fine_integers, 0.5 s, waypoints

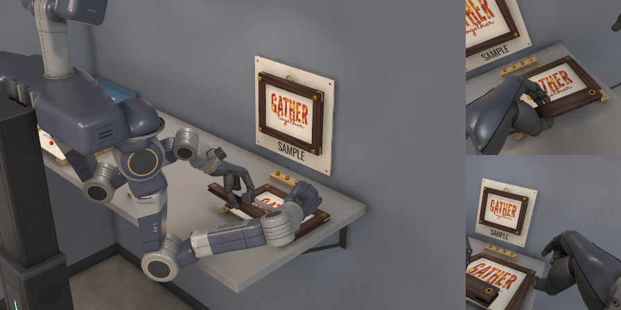R 474 -330 1062, 54 50 -68, 79 0 62, 27, tips 15 17 124, 15 76 125, 6 43 74, -10 40 66, -21 39 60. L 449 -146 994, -1 -37 -93, -100 2 0, 23, tips 15 -26 125, 24 -64 126, 7 -64 125, -10 -42 56, -22 -42 51. Base. Camera -626 -1316 1964, 59 66 -46, 74 -68 -3
47351,-32956,106243,17875,21448,12073,2720,1496,1744,12419,1536,7602,12538,623,4326,7419,-970,3981,6575,-2110,3892,6007,44865,-14596,99430,19861,-20360,3836,2275,1512,-2645,12452,2409,-6408,12550,676,-6431,12506,-1050,-4227,5601,-2189,-4163,5095,0,0,0

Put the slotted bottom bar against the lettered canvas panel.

47351,-32959,106229,17868,21446,12077,2709,1559,1707,12419,1529,7618,12540,616,4333,7363,-974,3972,6567,-2087,3896,6019,41879,-19316,95328,20042,-20213,3900,808,1695,-4298,12023,2251,-5583,12345,600,-5812,12307,-1024,-4218,5600,-2146,-4160,5088,5,10,-3
